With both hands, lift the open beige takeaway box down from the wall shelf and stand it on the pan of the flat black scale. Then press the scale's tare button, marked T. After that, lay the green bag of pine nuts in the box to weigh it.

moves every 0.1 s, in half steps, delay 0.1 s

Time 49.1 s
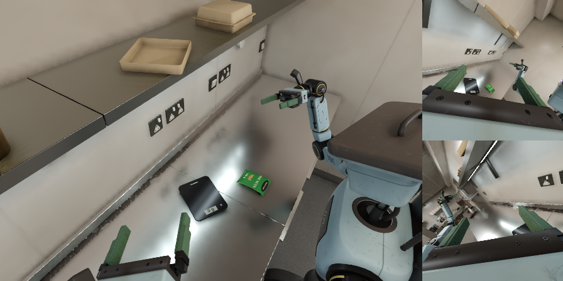C541 R557631452411510456463540584110e634692458 L473603310506514599593462500110e502662245

hold
R500496500 L500496500
R500486500e500486500 L500486500e500486500
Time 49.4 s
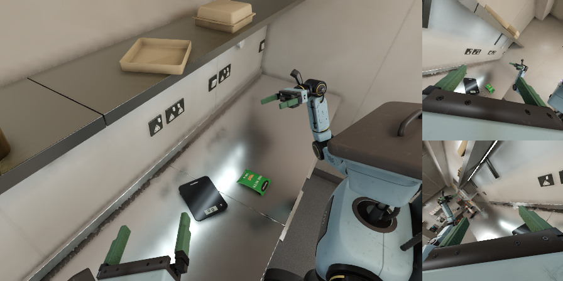C541 R557631452411510456463540584110e634692458 L473603310506514599593462500110e502662245

R500474500e499474498 L500474500e500474500
R500464500e499462498 L500462500e502462499
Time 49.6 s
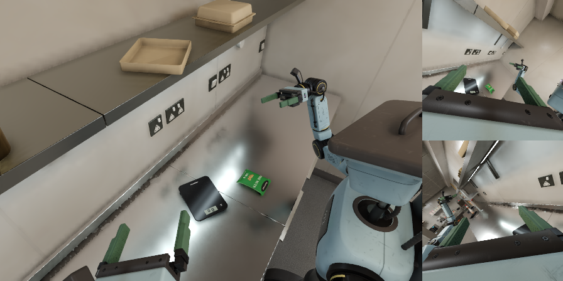C541 R557629452411510456463540584110e634691458 L473600310506514599593462500110e501661245

R500454500e501454502 L500454500e500454500
R500448500e502448506 L500448500e499450502
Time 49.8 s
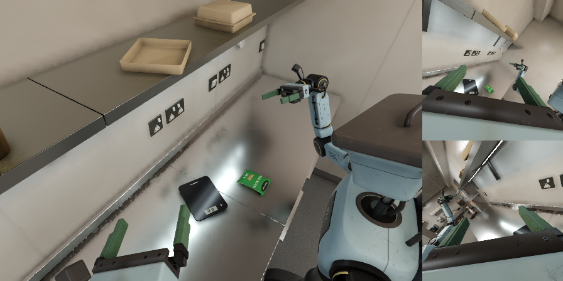C541 R557624452411510456463540584110e634687458 L473596310506514599593462500110e501656245

R500452500e501454504 L500454500e499454502
R500460500e498460501 L500460500e500460500
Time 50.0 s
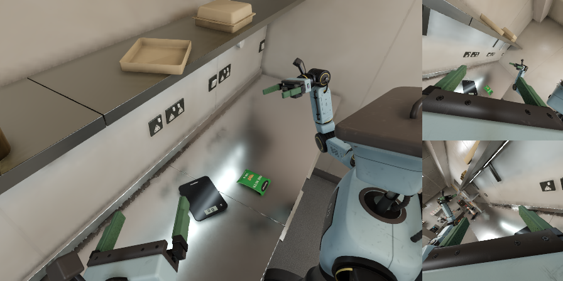C541 R557618452411510456463540584110e634681459 L473590310506514599593462500110e501651246

R500462500e500462500 L500460500e500462500
R500460500e500460500 L500460500e500460500
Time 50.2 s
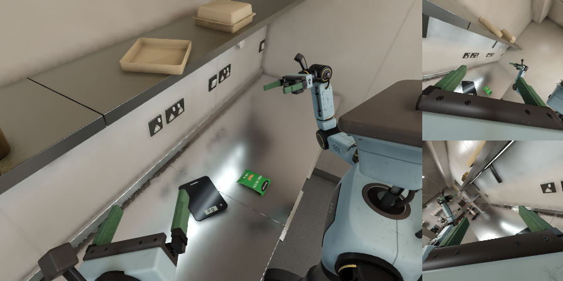C541 R557614452411510456463540584110e634677459 L473585310506514599593462500110e501646246

R500460500e500460500 L500460500e500460500
R500460500e500462500 L500460500e500462500
